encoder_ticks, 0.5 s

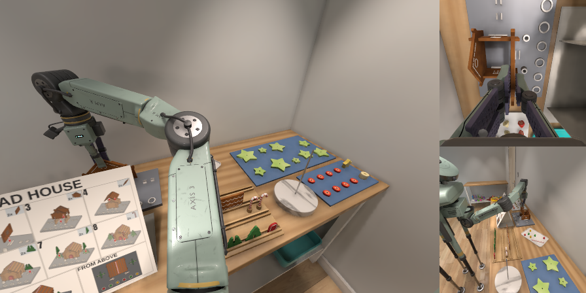R joints 23 115 -84 73 -67 103 -35, 770 169 1039, 0 0 -100, -100 2 0, 6. Torso joints 619. Base. Head -24 33. Camera 237 -36 1368, 76 -34 -55, -41 -91 0
2307,3355,1096,2874,1282,3217,1648,6,619,0,0,2048,1776,2429

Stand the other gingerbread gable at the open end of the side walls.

2310,3340,1084,2894,1272,3201,1661,7,619,0,0,2048,1776,2429
